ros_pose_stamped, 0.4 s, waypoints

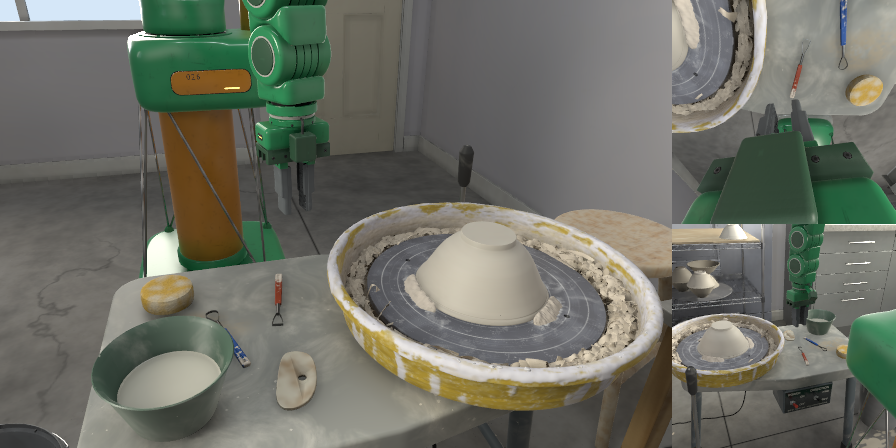R 535 135 671, 0 0 -100, 21 -98 0, 23. Camera 1195 17 966, -86 24 -44, 26 96 1
pose: {position: {x: 0.5349, y: 0.1354, z: 0.6705}, orientation: {x: -0.994, y: -0.105, z: -0.002, w: 0.000}}
gripper: {position: 0.0227}

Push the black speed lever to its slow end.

pose: {position: {x: 0.4760, y: 0.2173, z: 0.6703}, orientation: {x: -0.997, y: -0.077, z: 0.001, w: 0.004}}
gripper: {position: 0.0117}
